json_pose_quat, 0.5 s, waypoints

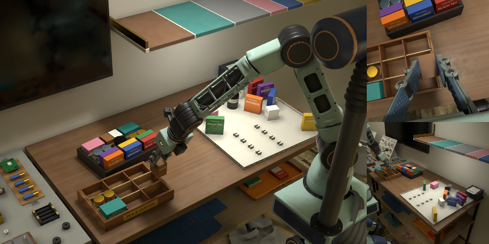R 433 358 143, 51 1 -86, 3 -100 0, 34. Base. Camera -628 1072 1163, 66 -50 -56, -59 -81 3
{"arm": {"position": [0.433, 0.358, 0.143], "rotation": [0.003, -0.965, -0.016, -0.263], "gripper": 0.034}, "base": [0.000, 0.000, 0.000]}

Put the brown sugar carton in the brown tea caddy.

{"arm": {"position": [0.402, 0.447, 0.122], "rotation": [0.000, -0.964, -0.005, -0.265], "gripper": 0.030}}
